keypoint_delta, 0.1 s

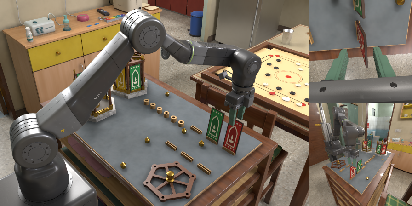R 300 662 897, 0 100 0, 74 0 67, 42. Base. Camera 830, 0 55 83, 100 0 0

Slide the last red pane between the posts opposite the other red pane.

R496517497500500500500500500 B500500500
